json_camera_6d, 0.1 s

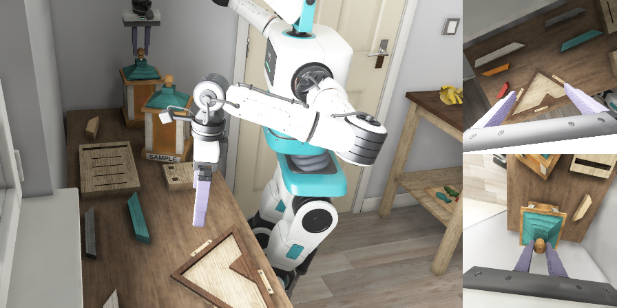R -347 -392 1698, -16 71 69, -94 11 -33, 30. L -72 104 981, -13 86 49, -7 -50 86, 128. Base. Camera 816, 8 -87 -49
{"right": {"position": [-0.347, -0.392, 1.698], "rotation": [0.307, 0.697, -0.648, -0.938, 0.108, -0.328], "gripper": 0.030}, "left": {"position": [-0.072, 0.104, 0.981], "rotation": [-0.989, -0.082, -0.126, -0.069, -0.499, 0.864], "gripper": 0.128}, "base": [0.000, 0.000, 0.000]}

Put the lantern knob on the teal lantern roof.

{"right": {"position": [-0.347, -0.390, 1.700], "rotation": [0.307, 0.697, -0.649, -0.938, 0.107, -0.328], "gripper": 0.044}, "left": {"position": [-0.072, 0.103, 0.981], "rotation": [-0.989, -0.082, -0.127, -0.069, -0.499, 0.864], "gripper": 0.128}, "base": [0.000, 0.000, 0.000]}
